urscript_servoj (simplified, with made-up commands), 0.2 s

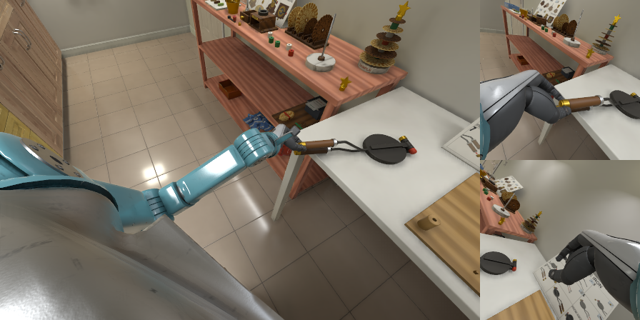R joints 51 24 -8 111 30 -80 8, 624 -240 290, 49 11 -87, 84 19 50, 12, tips 15 28 124, 15 67 126, 6 44 74. L joints 19 17 -21 112 0 -61 96, 573 151 68, 52 -63 -58, -70 -70 13, 6, tips 18 -33 124, 15 -62 126, 7 -45 63. Torso joints 274. Base. Head 38 52. Camera 140 46 521, 48 38 -79, 62 -79 0
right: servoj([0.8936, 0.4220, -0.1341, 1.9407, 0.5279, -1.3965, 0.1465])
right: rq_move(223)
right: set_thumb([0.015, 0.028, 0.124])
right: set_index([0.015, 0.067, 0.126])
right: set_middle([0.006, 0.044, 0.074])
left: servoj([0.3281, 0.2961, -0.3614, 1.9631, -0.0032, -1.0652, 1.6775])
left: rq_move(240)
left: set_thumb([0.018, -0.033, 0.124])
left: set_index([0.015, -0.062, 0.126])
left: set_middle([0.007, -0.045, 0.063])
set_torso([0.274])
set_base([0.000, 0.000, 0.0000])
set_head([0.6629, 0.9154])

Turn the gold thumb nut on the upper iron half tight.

right: rq_move(222)
right: set_thumb([0.015, 0.028, 0.125])
right: set_index([0.016, 0.067, 0.126])
left: servoj([0.3260, 0.2952, -0.3625, 1.9655, -0.0124, -1.0618, 1.6771])
left: rq_move(255)
left: set_thumb([0.015, -0.051, 0.117])
left: set_index([0.019, -0.039, 0.117])
set_head([0.6642, 0.9147])
